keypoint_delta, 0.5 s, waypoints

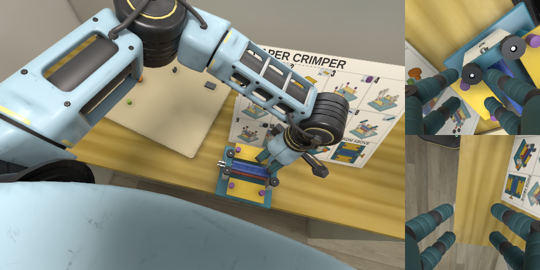R 410 293 80, 0 100 0, 9 0 100, 40, tips 19 -28 131, 19 28 131, -19 28 131, -19 -28 132. L 186 499 183, -5 100 6, -78 0 -62, 29, tips 18 22 131, 19 -23 131, -19 -22 131, -19 22 131. Base. Head 19 63. Camera 598, 0 89 45, 100 0 0

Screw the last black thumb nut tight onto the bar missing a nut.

R500500500501500504500500495i500500500m500500500r500500500 L498501497510500475477500511t500500499i500500500m500500500r500500500 B500500500
